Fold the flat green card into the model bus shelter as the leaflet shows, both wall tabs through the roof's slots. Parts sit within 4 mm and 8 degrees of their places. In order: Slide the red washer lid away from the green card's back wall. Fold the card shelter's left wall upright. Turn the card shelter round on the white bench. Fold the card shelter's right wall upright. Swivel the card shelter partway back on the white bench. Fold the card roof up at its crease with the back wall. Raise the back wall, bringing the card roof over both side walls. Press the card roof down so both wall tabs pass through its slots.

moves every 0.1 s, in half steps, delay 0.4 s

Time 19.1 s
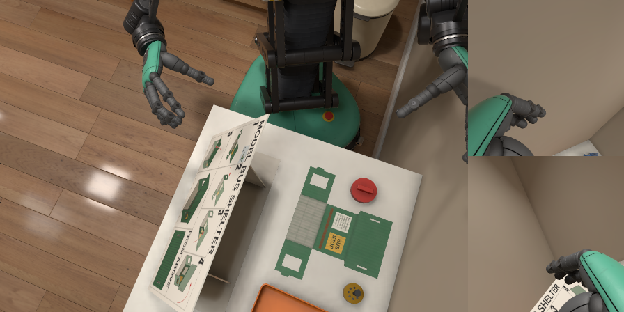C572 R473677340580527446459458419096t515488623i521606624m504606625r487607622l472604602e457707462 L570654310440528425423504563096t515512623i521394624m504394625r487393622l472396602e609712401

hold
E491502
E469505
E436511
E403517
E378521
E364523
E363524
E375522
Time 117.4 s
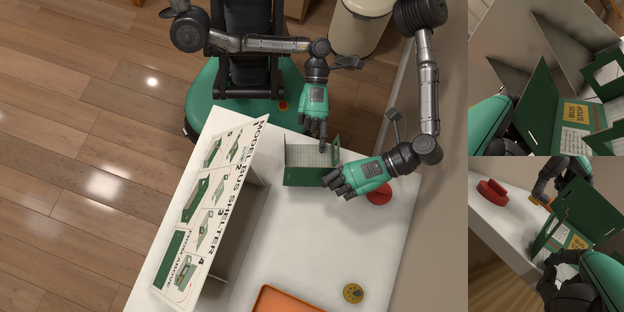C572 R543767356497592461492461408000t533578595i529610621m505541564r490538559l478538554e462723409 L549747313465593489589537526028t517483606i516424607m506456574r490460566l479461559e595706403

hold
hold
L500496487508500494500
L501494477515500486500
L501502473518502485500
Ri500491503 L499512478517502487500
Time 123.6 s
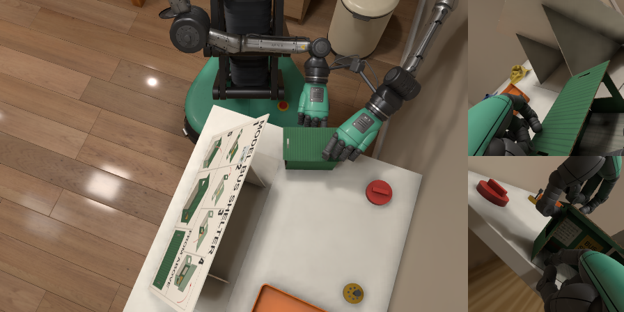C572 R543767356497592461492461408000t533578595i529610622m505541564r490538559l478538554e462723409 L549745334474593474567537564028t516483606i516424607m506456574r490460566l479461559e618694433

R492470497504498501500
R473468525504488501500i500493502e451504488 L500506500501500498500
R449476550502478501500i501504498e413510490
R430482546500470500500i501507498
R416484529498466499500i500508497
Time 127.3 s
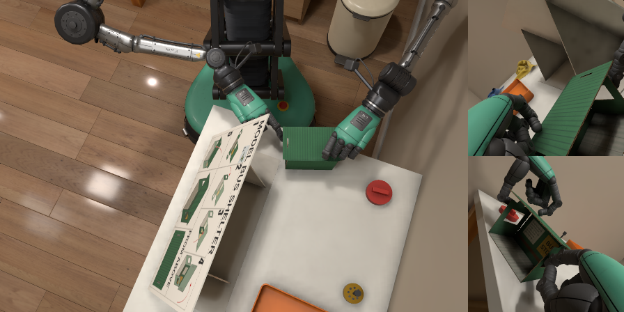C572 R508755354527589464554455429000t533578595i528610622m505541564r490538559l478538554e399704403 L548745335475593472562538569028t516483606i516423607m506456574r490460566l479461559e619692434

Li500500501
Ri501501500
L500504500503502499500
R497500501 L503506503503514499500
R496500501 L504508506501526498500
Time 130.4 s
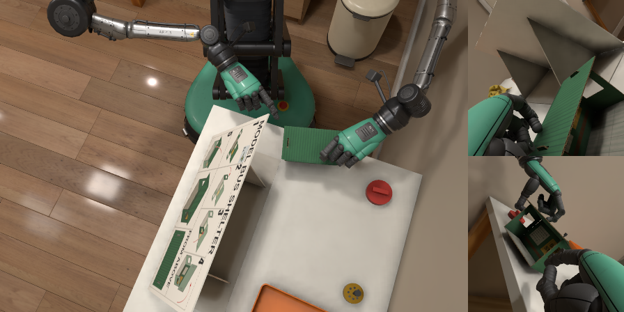C572 R504753369527589464554455429000t533578595i528610622m505541564r490538559l478538554e394704409 L549745332469593481580537547028t516483606i516424608m506456574r490460566l479461559e614698427

hold
hold
L502504501i500501500
hold
hold
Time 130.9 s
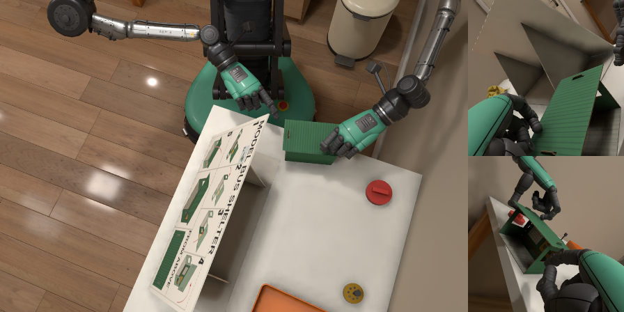C572 R504753369527589464554455429000t533578595i528610622m505541564r490538559l478538554e394704409 L549746337469593481580537547028t516483606i516424607m506456574r490460566l479461559e617695431

hold
hold
R501496509 L504500499
R502492520 L509494499
R501486530 L515478501i500500501
R501484534 L517460506i500499500
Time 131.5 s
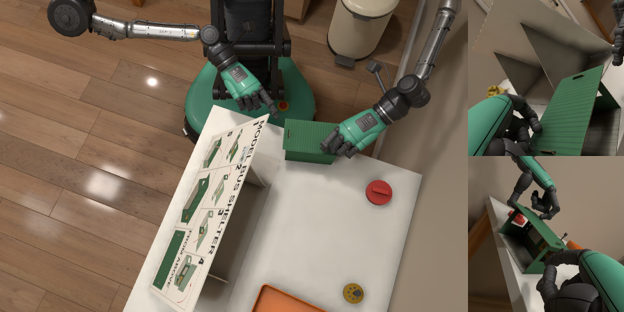C572 R504753369527589464554455429000t533578595i528610622m505541564r490538559l478538554e394704409 L550746337469593481580537547027t516483606i516424607m506456574r490460566l479461559e617695431

R503484535 L516448520500494500500
R504486531 L514440534499488502500e537392527
R502488524 L500440542499490502500e535344508
R502490518e497502501 L495454539500494500500e515336492
R501494511e501500496 L499466534502492501500e499372497
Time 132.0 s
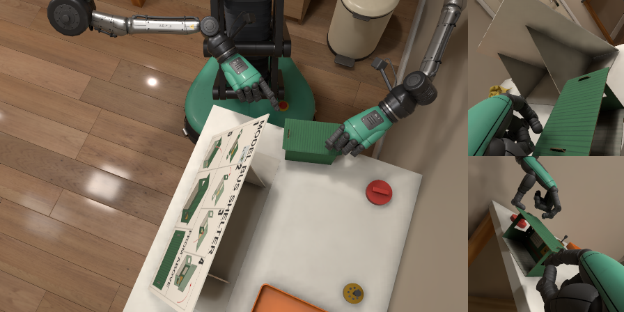C572 R505750374527589464554455429000t533578595i528610622m505541564r490538559l478538554e393705411 L552741338469593481580536547027t516483606i516424608m506456574r490460566l479461559e619692432

R501494509 L507466530502490501500
R501494509 L504468533502492501500
R501496509 L502476524500494500500
hold
hold
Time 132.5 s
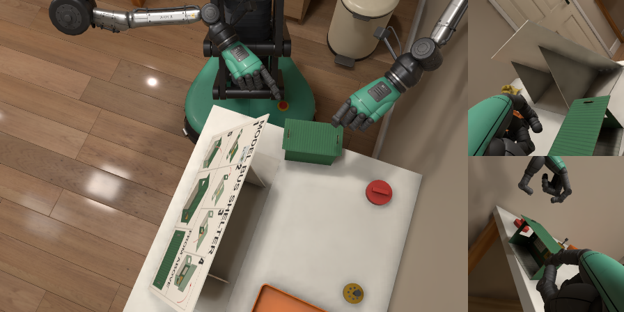C572 R505747380527589464554455429000t533578595i528610622m505541564r490538559l478538554e393706412 L554728347471593478576537554028t516483606i516424608m506456574r490460566l479461559e625656435

hold
hold
hold
hold
hold
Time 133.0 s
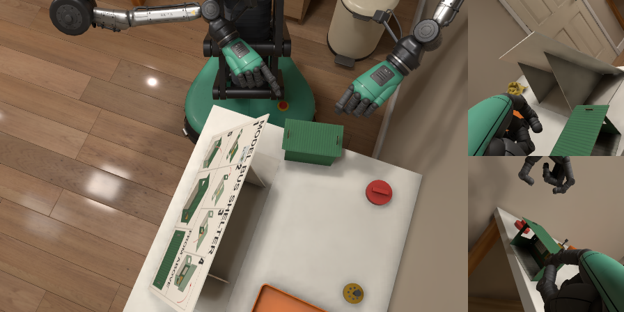C572 R506746382527589464554455429000t533578595i528610622m505541564r490538559l478538554e393706412 L555723352472593477573537558028t516483606i516424608m506456574r490460566l479461559e624647439

hold
hold
hold
hold
hold
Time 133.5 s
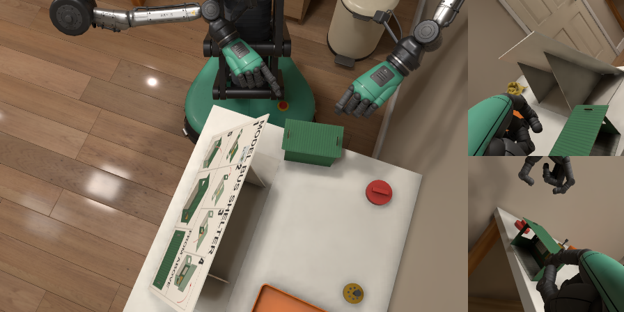C572 R506746382527589464554455429000t533578595i528610622m505541564r490538559l478538554e393706412 L555723352472593477573536558028t516483606i516424608m506456574r490460566l479461559e624647439

hold
hold
hold
hold
hold
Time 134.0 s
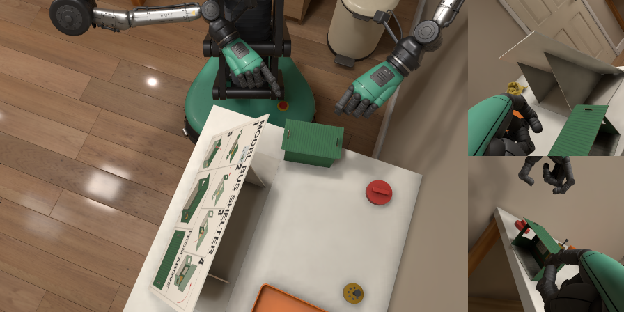C572 R506746382527589464554455429000t533578595i528610622m505541564r490538559l478538554e393706412 L555723352472593477573536558028t516483606i516424608m506456574r490460566l479461559e624647439

hold
hold
hold
hold
hold
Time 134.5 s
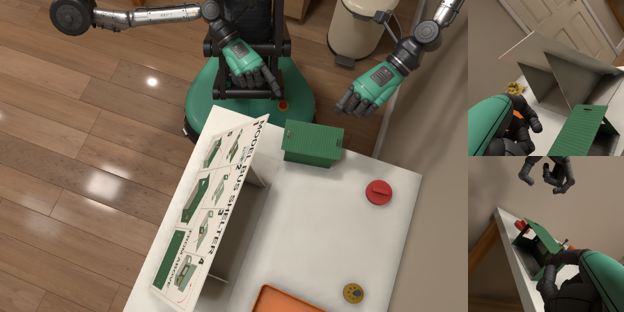C572 R506746382527589464554455429000t533578595i528610622m505541564r490538559l478538554e393706412 L555723352472593477573536558028t516483606i516424608m506456574r490460566l479461559e624647439

hold
hold
hold
hold
hold
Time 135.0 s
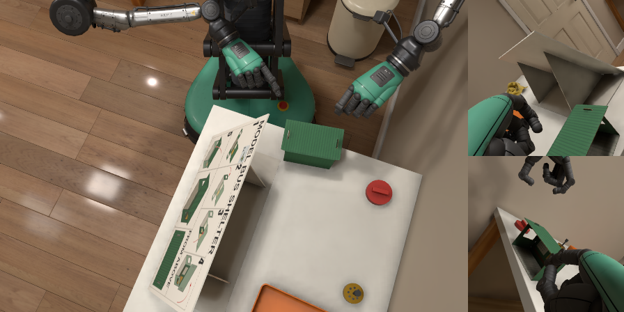C572 R506746382527589464554455429000t533578595i528610622m505541564r490538559l478538554e393706412 L555723352472593477573536558028t516483606i516424608m506456574r490460566l479461559e624647439

hold
hold
hold
hold
hold
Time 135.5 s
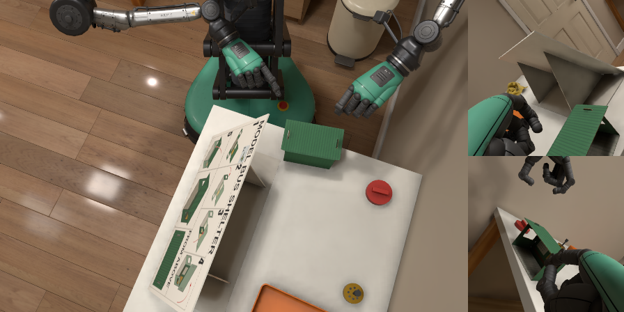C572 R506746382527589464554455429000t533578595i528610622m505541564r490538559l478538554e393706412 L555723352472593477573536558028t516483606i516424608m506456574r490460566l479461559e624647439

done
